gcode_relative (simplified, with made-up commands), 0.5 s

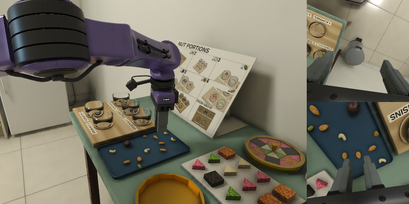R 560 -377 75, 0 0 -100, 52 85 0, 25. L 491 109 303, 0 0 -100, 0 100 0, 94. Base. Camera 138 -781 413, 63 66 -41, 73 -68 3

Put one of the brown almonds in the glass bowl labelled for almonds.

T1 G91 G1 X0.8 Y0.3 Z-50.2 A0.0 B0.0 C-1.1 S20.6
